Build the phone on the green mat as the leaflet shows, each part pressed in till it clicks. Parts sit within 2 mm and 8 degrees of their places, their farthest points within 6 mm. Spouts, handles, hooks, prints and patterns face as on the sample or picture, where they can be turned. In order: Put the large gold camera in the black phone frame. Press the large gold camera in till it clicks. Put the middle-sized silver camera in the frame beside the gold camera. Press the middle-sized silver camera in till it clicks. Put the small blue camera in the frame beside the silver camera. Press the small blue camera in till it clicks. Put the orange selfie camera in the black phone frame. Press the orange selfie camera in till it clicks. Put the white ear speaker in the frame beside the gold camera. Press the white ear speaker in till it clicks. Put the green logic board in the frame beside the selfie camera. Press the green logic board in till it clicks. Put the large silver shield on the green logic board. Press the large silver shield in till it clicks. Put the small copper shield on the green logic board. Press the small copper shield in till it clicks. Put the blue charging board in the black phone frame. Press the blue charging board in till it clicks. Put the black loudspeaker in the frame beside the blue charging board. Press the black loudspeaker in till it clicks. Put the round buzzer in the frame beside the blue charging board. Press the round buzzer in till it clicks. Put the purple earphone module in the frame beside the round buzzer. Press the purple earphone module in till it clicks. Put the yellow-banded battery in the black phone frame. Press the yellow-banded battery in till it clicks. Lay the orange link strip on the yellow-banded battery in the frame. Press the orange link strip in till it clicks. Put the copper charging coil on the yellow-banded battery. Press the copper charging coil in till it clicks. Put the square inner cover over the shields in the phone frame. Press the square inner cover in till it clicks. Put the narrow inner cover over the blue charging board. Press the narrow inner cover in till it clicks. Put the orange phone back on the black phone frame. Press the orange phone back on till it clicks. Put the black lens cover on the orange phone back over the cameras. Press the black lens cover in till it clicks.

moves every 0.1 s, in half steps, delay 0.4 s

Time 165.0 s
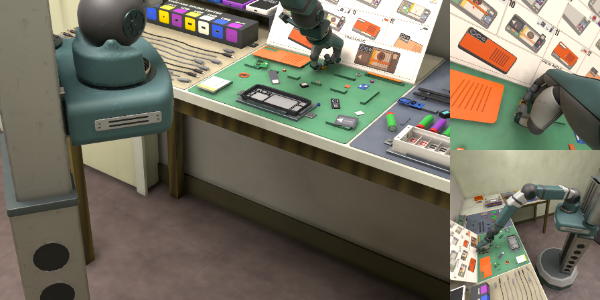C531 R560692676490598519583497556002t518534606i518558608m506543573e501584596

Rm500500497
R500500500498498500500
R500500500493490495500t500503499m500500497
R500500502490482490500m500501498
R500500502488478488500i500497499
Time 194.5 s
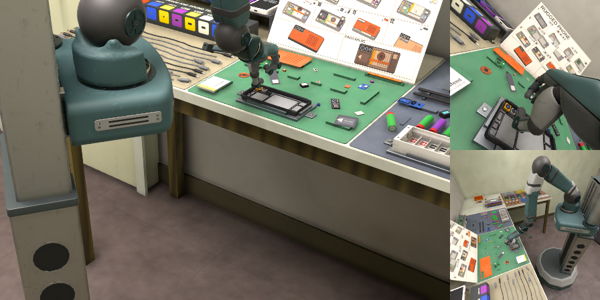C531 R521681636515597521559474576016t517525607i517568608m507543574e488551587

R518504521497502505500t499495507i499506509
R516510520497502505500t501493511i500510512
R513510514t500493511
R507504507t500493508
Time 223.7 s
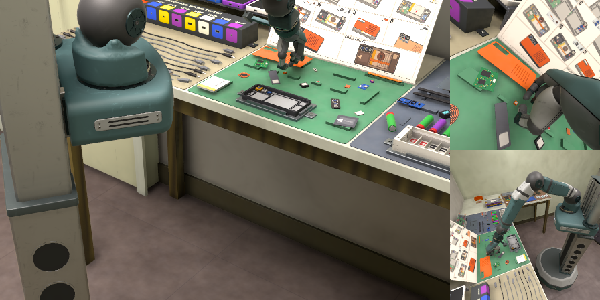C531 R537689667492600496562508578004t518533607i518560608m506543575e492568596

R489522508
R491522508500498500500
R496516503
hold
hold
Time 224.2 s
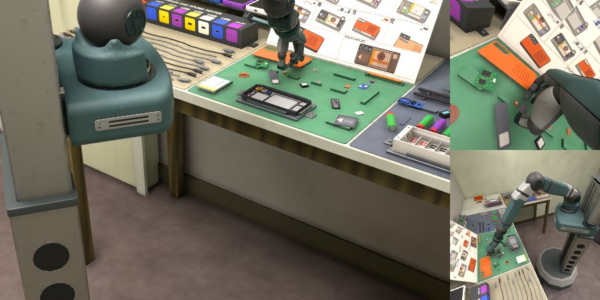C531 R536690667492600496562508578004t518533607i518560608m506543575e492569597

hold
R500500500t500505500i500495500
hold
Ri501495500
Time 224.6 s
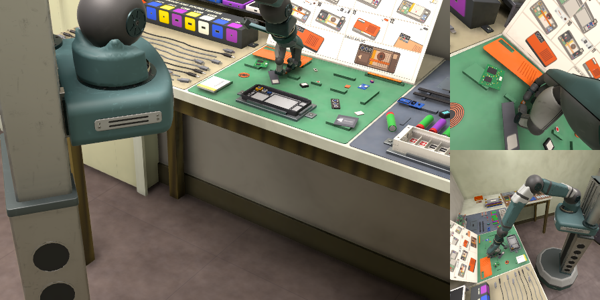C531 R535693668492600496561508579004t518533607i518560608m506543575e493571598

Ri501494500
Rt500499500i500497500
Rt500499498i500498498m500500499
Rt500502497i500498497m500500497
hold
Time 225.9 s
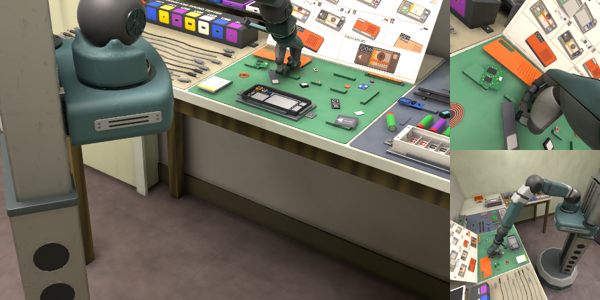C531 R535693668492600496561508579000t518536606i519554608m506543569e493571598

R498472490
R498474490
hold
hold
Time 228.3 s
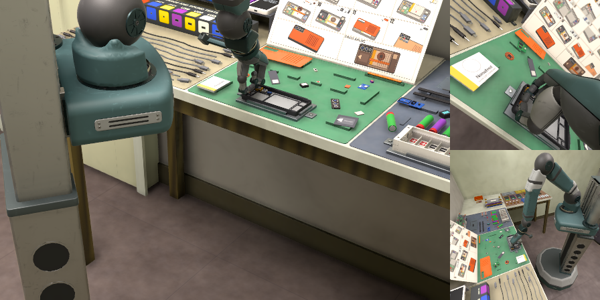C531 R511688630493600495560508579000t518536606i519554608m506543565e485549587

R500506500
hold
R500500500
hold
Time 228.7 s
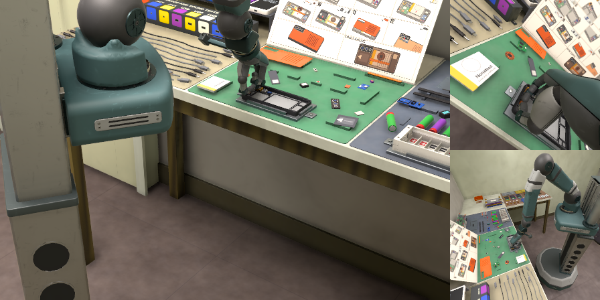C531 R511689631493600495560509579000t518536606i519554608m506543565e486550587

hold
Rt500502499i500498499m500501500
Rt500499500i500499500m500499500
Rt500498500i500502500m500499500
Rt500495501i500505500m500499500
Rt500497500i499507500m500500502
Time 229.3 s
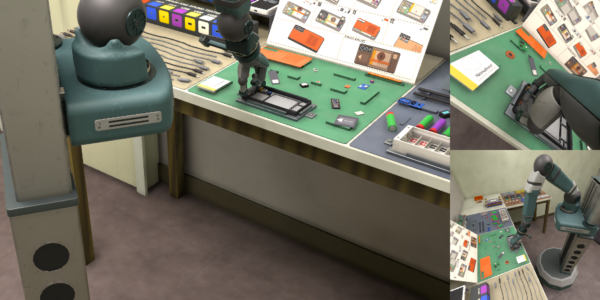C531 R511690631493600495560509579000t518536606i519554608m506543565e486550588

Rm500500505
Ri499504500
Ri499504500
R500498500
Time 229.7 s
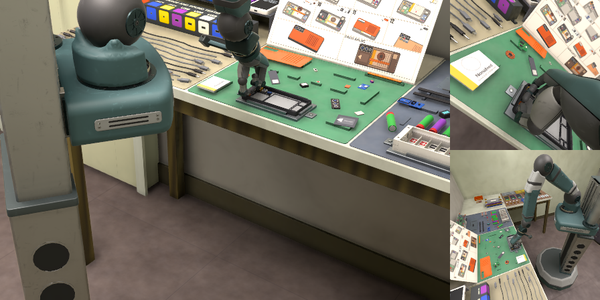C531 R511690631493600495560509579001t518534606i519557608m506543565e486550588

R500492500i499503501
R500482500i500501501m500500501
R500474498i500499500m500500502
R497470494498500500500t499493502i499505500m500501504
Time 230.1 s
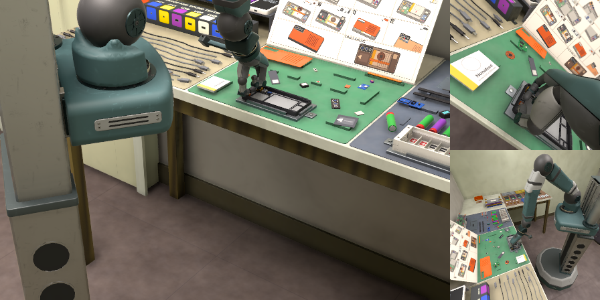C531 R511689631493600495560508579004t518533606i518561607m506543569e486550587

R494472491m500500502
R490474488498498500500t499490501i499510500m500500502
R487480482496498501500t499492500m500500502
R485486482496498503500t499493499i499509500
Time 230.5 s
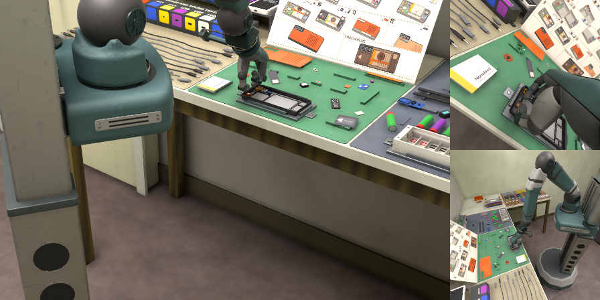C531 R511685630493600495560509579005t518532606i518563608m506543571e485548586

R484492480494498503500t499493500i499507500m500501501
R487494482490496504500t499492503i499508505
R486496480489496506500t499491508i499508508
R487498482491496506500i499507509
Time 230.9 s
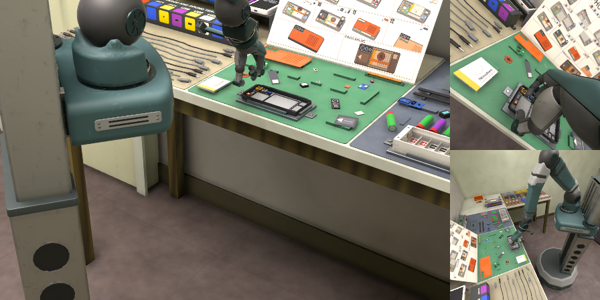C531 R509681627492599493559511580022t517521608i517573608m506543574e482543582

R487504482492498503500t500492511i500509512
R492506487494498503500t502492510
hold
hold
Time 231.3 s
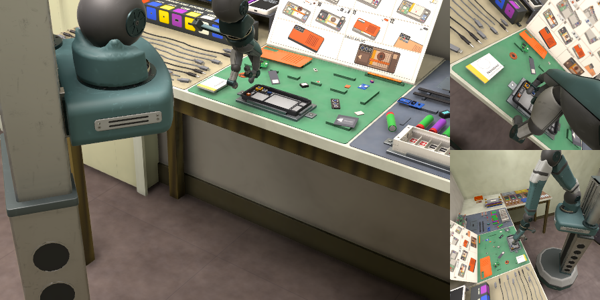C531 R506679623489599486557517580037t515511613i515584615m506544575e480540580

hold
Rt500499500
R498504500t498499500
R498512498
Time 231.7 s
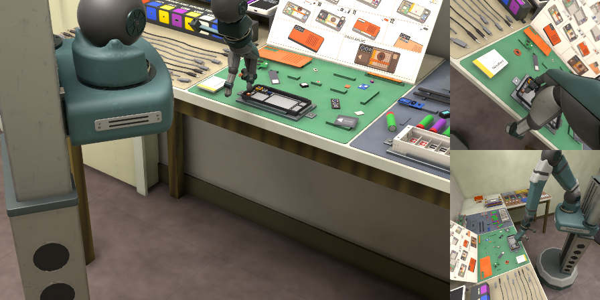C531 R504680621488598483556521580050t517502624i515592625m506544575e480540580

R500520500
R502522500
R500520500
R497524496i500503500
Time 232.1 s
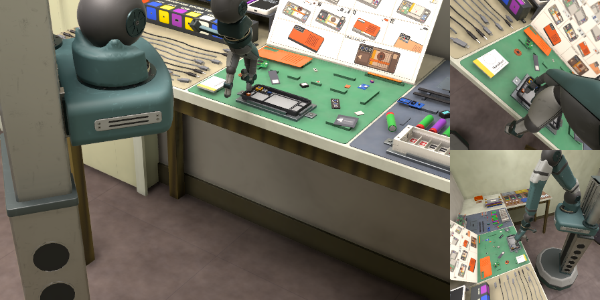C531 R504681621488598483556521580051t516502624i515591625m506544575e480540580

R499526496
Ri500505501
hold
Ri501508500
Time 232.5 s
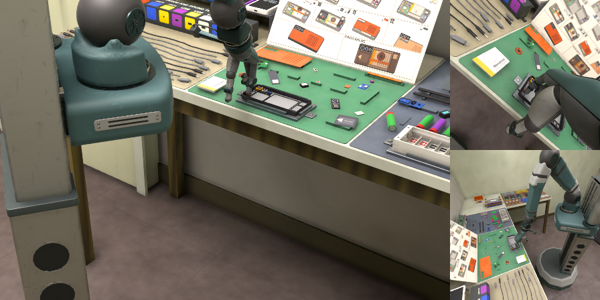C531 R504683621489598485556519581049t515502624i515589625m506544575e482542582

Ri501509500
R499526494i501510500
R499530494i501511499
R499532494
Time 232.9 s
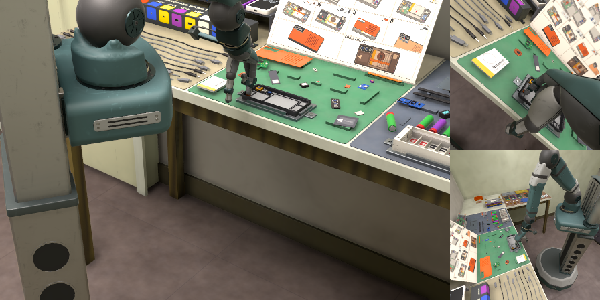C531 R504683622491599487556516581048t515502624i515587626m506544575e482543582

Ri501512499
Ri502513499
Ri502514499
Ri502515498
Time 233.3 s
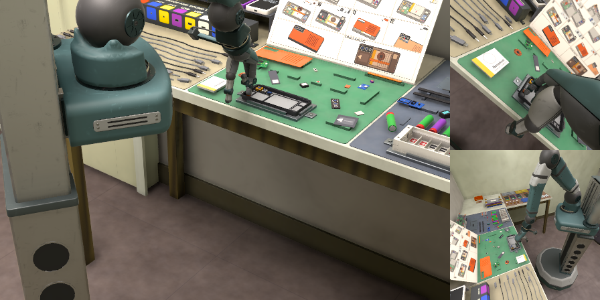C531 R504684622491599488557515581049t515502624i515587626m506544575e482543582

R499526496i502516498
R499520496
R499508496i502516497
R500494498i502516497
R510482509492496503500t501505497i500497493
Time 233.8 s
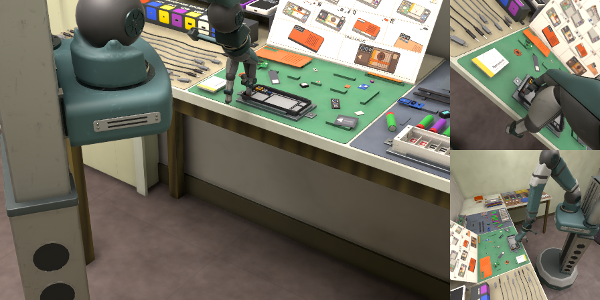C531 R504684622491599488557515581049t515502624i515588626m506544575e482543583

R522472523497490496500t501512489i498483491
R537476536500484490500t500512483i499480484
R547490547502480486500t500509486i501486488
R552500554503478481500t500509492i502489493
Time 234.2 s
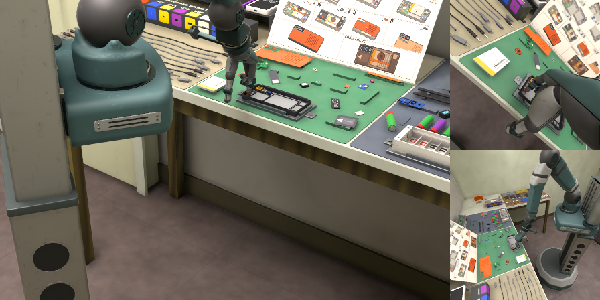C531 R504683621489598485556518581055t515502624i516600624m506544575e481542581

R552500554505476479500t501510497i502490498
R552500554505476479500t501512499i501488500
R552500554505476479500i501493500
R552500554504478477500i501495500
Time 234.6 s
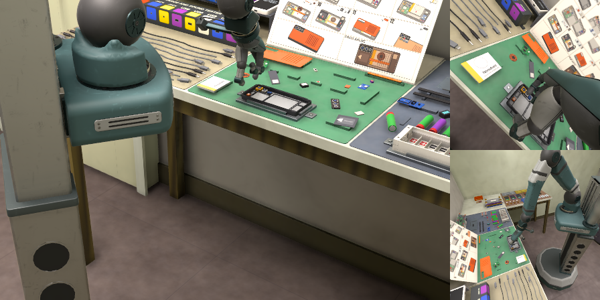C531 R511679628497599484549515586030t516516609i516578609m506544575e481542581

R552500552502478477500t501504500i501497500
R552500552502478477500t500497499i501495498m500500499
R552500554502478477500t500498500i500499500m500500499
R550500554502480475500t500499499i500498499
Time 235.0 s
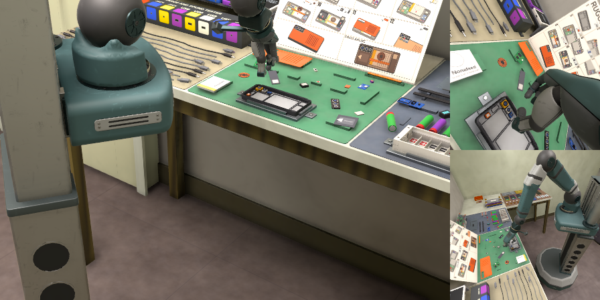C531 R523679639515598487535507593012t517528607i517565608m506544574e485547585

R550502552502480475500t501507497i501494497m500500498
R550502552502480475500t500501500i500499500m500500501
R552500552502480473500t500505499i500496499m500500499
R552506556502482473500t500499502i499504503m500500502
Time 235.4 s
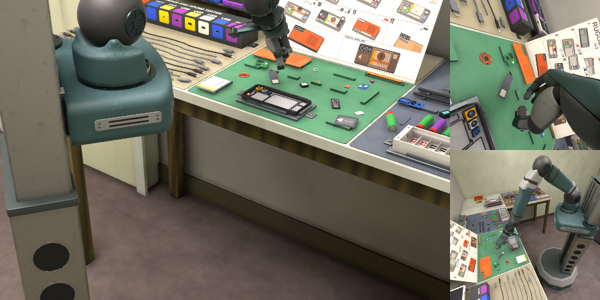C531 R534679651532594492521502598009t517528606i519561607m506544574e488552588

R554516558500482476500i499504502m500500501
R547532549501486480500
R530550533500490486500
R515548518501496492500
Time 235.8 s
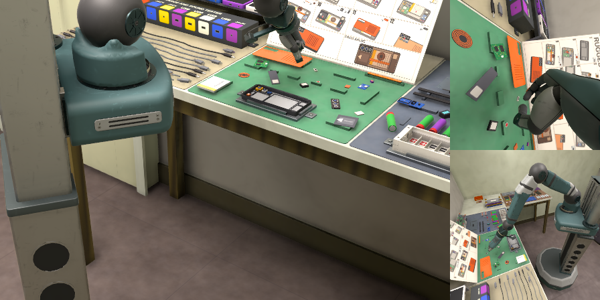C531 R546679662549587498506499600004t518532605i519559606m506544573e491560592

hold
hold
R498500498
R498502500500500500500
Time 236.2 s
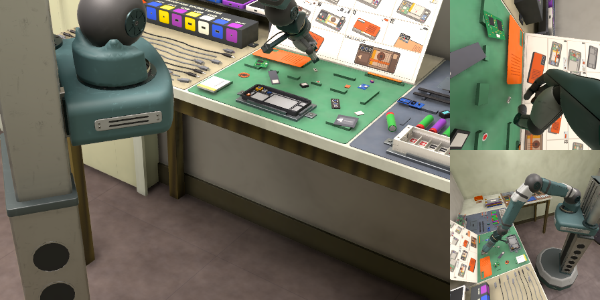C531 R556685672561579503496500600006t518532607i518562608m506544574e495572597

R498508500
R500518500500498498500
R500524500
R500520502
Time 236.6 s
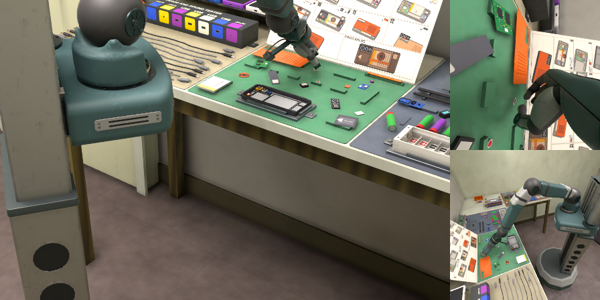C531 R557688673562578504495499600006t518532607i518562608m506544574e496575598

R500512500
hold
hold
hold
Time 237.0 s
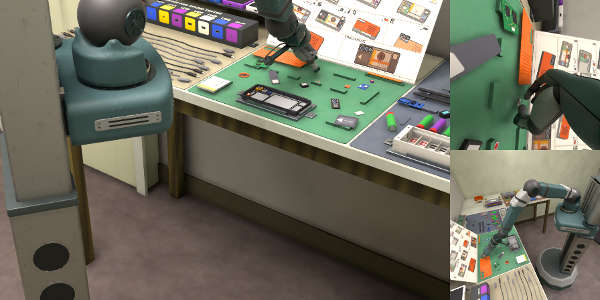C531 R557691673563578504495499600006t518532607i518562608m506544574e496578599

Rt500505500i501495500
R500500500
Ri501495500
Rt500498499i500499499
Rt500500498i500497498m500500499
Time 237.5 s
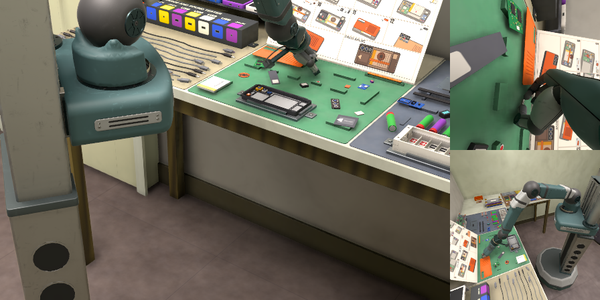C531 R557692673563578504495499600006t518532606i518562608m506544574e496579599

Rt500501498i500496498m500500497
R500500500
Rt500503499m500500497
Rt500501500i500498499m500500497
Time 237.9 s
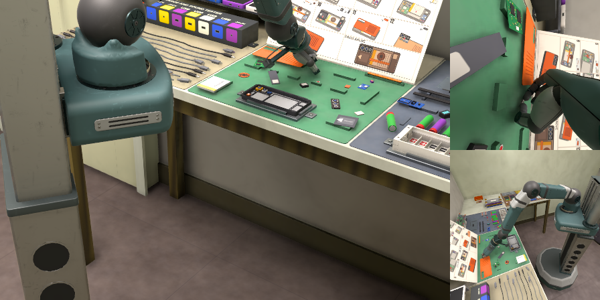C531 R557692673563578504495499600002t518534606i519559608m506544574e496579599

Rm500500497
hold
hold
R503496493
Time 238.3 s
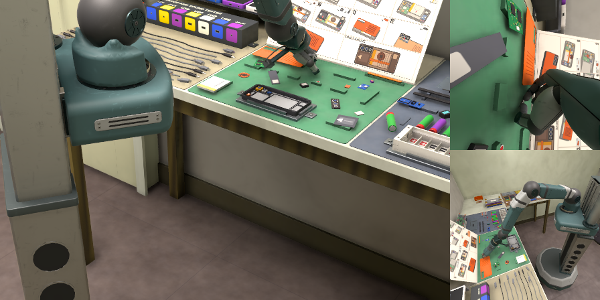C531 R557692673563578504495499600002t518534606i518558608m506544571e496579599

R504492487500502500500
R506496487
R505504491500502502500
R503508495500510512500
R504502497500516522500
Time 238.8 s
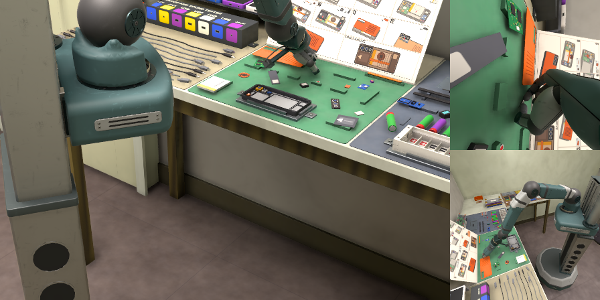C531 R557692672563578504495500600002t518534606i518558608m506544568e496579599

R504500499500520526500
R502500500502522526500
R502500500504524526500t500502499i500498499
R502502500504526526500
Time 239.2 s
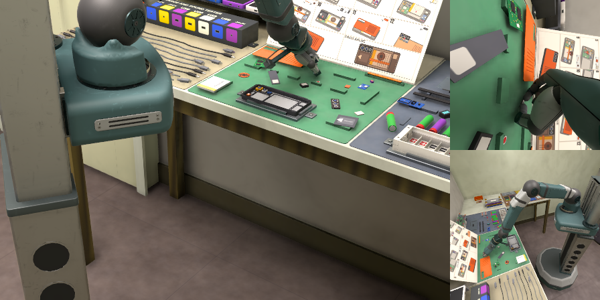C531 R557692670560580502498499600002t517534606i518558608m506544568e497578598

R504502499506526525500
R502502500508526523500
R502502500508526521500
R502502500508526521500
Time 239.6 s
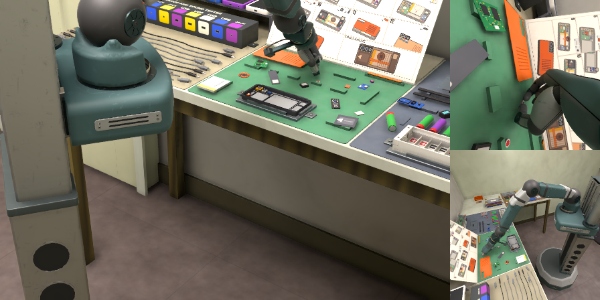C531 R557692670544590495514499599002t517534606i518558608m506544568e498578597

R502502500510528521500
R502502500512528520500
R504502497511528518500
R502504498511528518500i500498500
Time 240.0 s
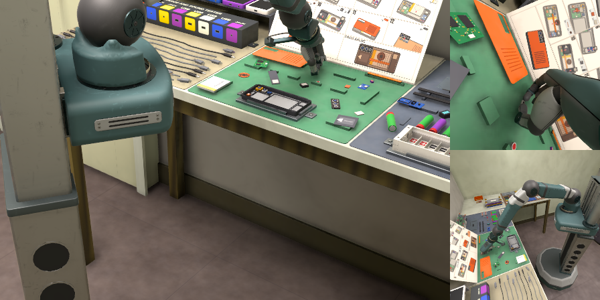C531 R557693670527596493533497594002t517534606i518558607m506544568e499579597

R502502498513528518500t500501500i500499500
R502502498513526516500t500499500i500501500
R502502498508516509500t500496501i500504500
R500502498503506504500t500496500
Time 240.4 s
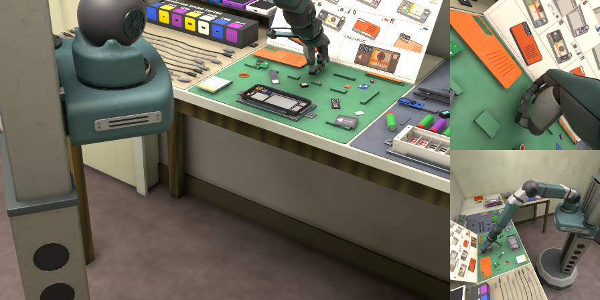C531 R557693670512599497552497586002t517534606i518558607m506544568e499579596

Rt500498500i499504500m500500502
Rm500500503
Rm500500504
R498500500m500500502
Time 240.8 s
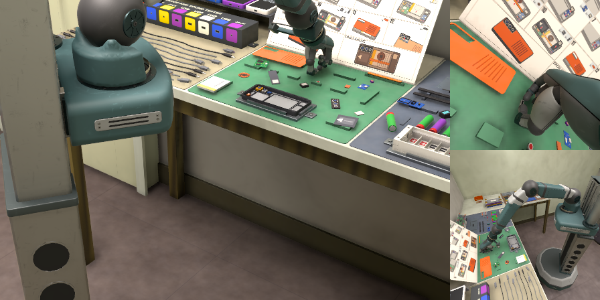C531 R557693670501600504566496575004t517532607i518559607m506544568e500579596

R494500501t501505500i501496501m500500503
hold
Ri500495500
Rt500502500i500494500
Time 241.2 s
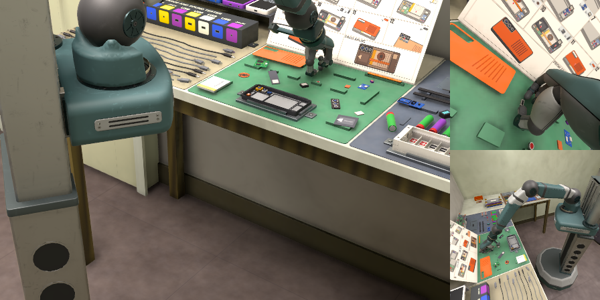C531 R557693670501600504566496575008t517530607i518563607m506543571e500579596

Rt500498499i500498499
R500500498t500501498i501497498m500500498
Rm500500497
Rt500504498i500497498m500500497
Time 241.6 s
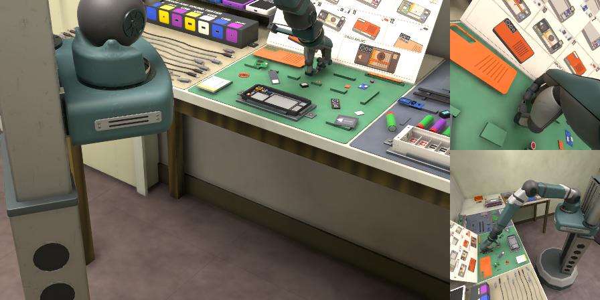C531 R556693670501600504566496575002t518534607i518560608m506543574e500579596

Rm500500497
Rm500500497
Rt500503499m500500497
R500498500m500500497
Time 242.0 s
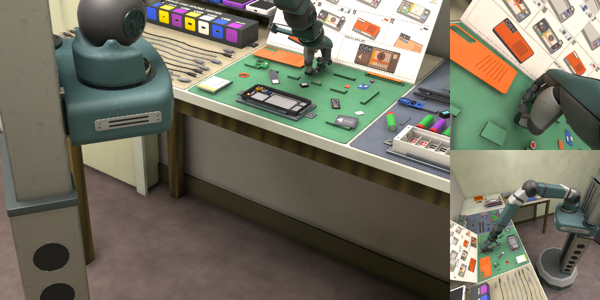C531 R556693670501600504566496575003t518533606i519558608m506543572e500579596

R500494500
R500486498i501496498m500500497
R497478494
R494474491
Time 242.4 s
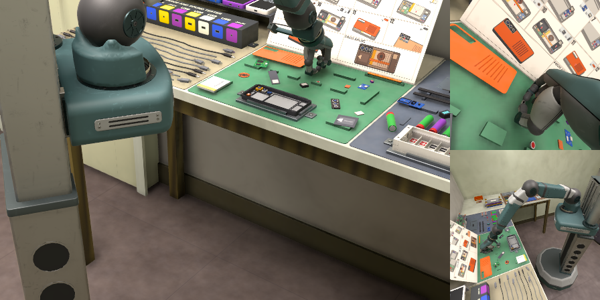C531 R556693670501600504566496575002t518534606i518558608m507544568e500579596

R495480493
hold
hold
hold
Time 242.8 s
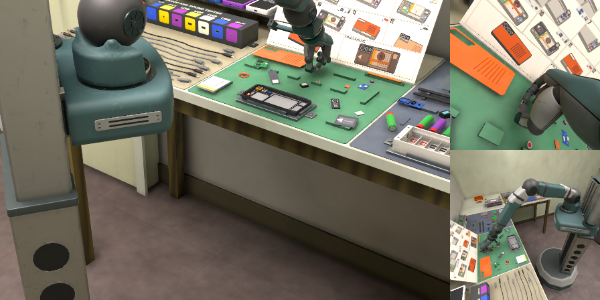C531 R556691670501600504566496575002t518534606i518558608m507544565e499576595

R481490483
R457482463500498500500
R436484446
R426494438500498500500
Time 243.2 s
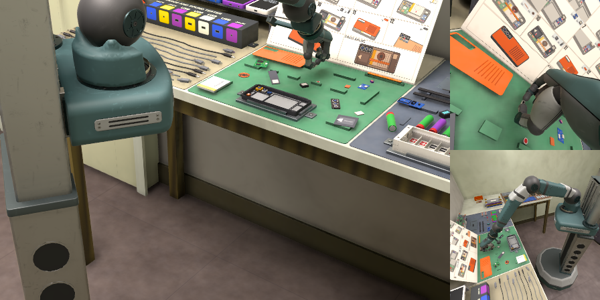C531 R555688669501600504566496575002t518534606i519558608m507544565e499574595

R422500434500498500500
R419500433500496502500
R418500433
R419500433500496502500
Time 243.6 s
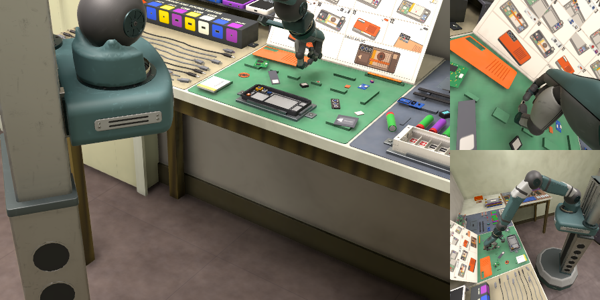C531 R547686662501600505565496576002t518534606i519558608m507544565e496566593

R420500435500496500500
R424502438500494500500
R441510451
R462518470498498502500
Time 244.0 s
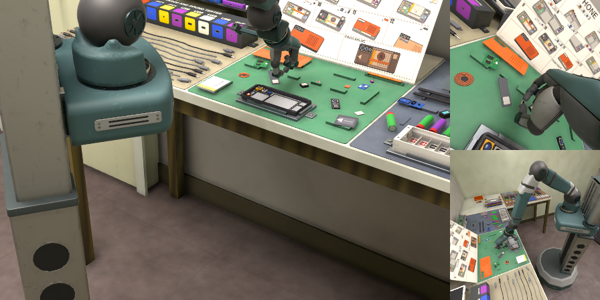C531 R531685648501600506564495577002t518534606i519558608m507544565e491556589

R482516487
hold
hold
hold
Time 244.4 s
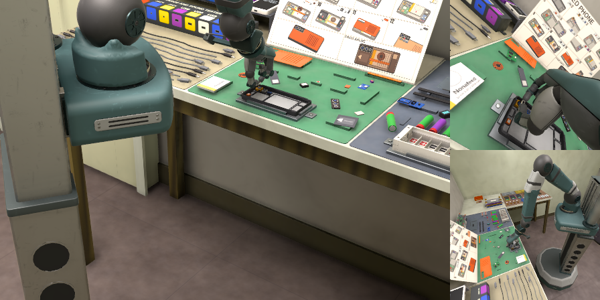C531 R516686636501600506561495579002t518534606i519558608m507544565e486551588

R500502502
R500506502
R500506500
R500504500
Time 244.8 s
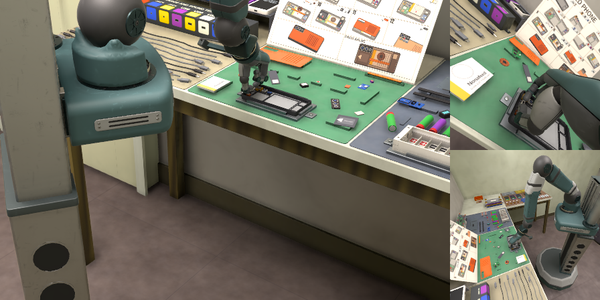C531 R513688634500600506561496579002t518534606i519558608m507544565e486552588

R500502500
hold
hold
Ri500497499m500501500
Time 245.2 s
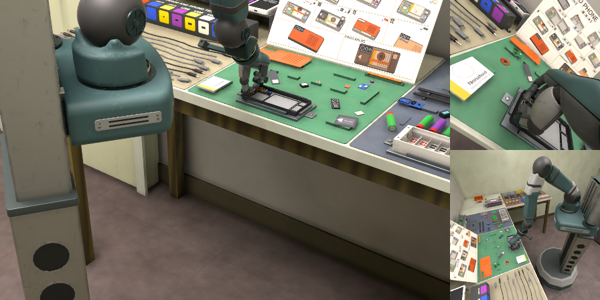C531 R513689634500600505561496579002t518534606i519558608m507544565e487552589

Rt500501500i500499500
Rt500499500i500501500m500499500
Rt500497500i500503500m500499500
hold
Rt500499500i500503500m500500503
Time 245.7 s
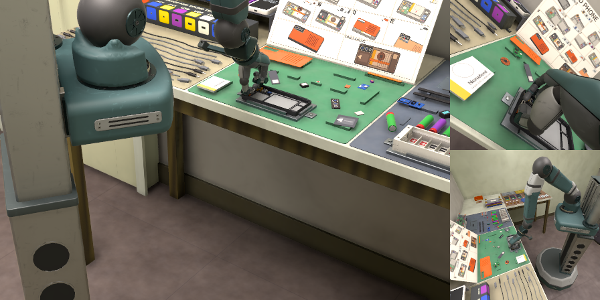C531 R513689634500600506561496579002t518534606i518558608m507544564e487553589

hold
R500494500
R500486500
R497476496m500500502
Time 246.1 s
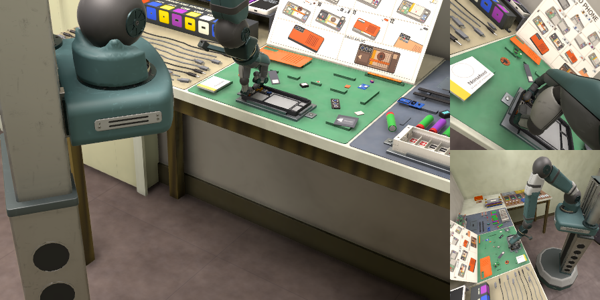C531 R513689635500600506561496579005t518532606i518560608m507543565e487553589

R494470491498500502500t500494500i499506500m500500504
R489470486494500503500t499492502i498508500m500500505
R486476480492498503500t499495500i499505500m500500504
R484484478490498504500t498491501i499509500m500500503
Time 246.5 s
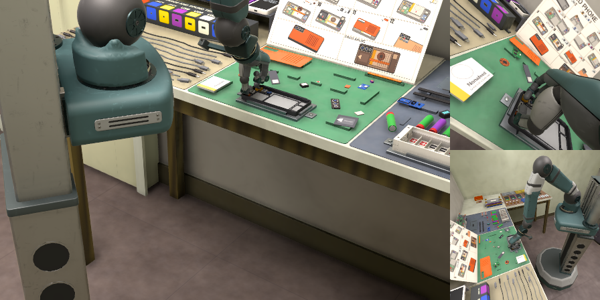C531 R513688635500600506561496579006t518532606i518562608m507543567e486551588

R486490478487498506500t499495499i499505500
R488490480481496509500t497488506i498512506
R489490482478494512500t500496500i500504499
R489494484480494512500t499492507i499511511
